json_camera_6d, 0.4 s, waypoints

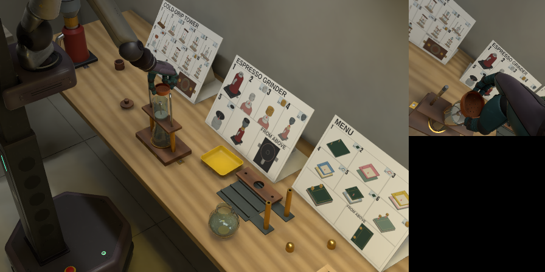R -146 -169 1894, 1 76 65, 81 -39 44, 51, tips 15 12 124, 24 78 125, 7 77 126, -10 42 56, -22 41 51. Base. Camera 1377, 0 -76 -65
{"arm": {"position": [-0.146, -0.169, 1.894], "rotation": [-0.587, -0.525, 0.616, 0.809, -0.388, 0.441], "gripper": 0.051, "thumb": [0.015, 0.012, 0.124], "index": [0.024, 0.078, 0.125], "middle": [0.007, 0.077, 0.126], "ring": [-0.010, 0.042, 0.056], "little": [-0.022, 0.041, 0.051]}, "base": [0.000, 0.000, 0.000]}

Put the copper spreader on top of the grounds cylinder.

{"arm": {"position": [-0.154, -0.151, 1.901], "rotation": [-0.592, -0.526, 0.611, 0.806, -0.388, 0.447], "gripper": 0.036, "thumb": [0.016, 0.027, 0.123], "index": [0.023, 0.070, 0.124], "middle": [0.006, 0.069, 0.123], "ring": [-0.010, 0.041, 0.057], "little": [-0.021, 0.040, 0.052]}, "base": [0.000, 0.000, 0.000]}
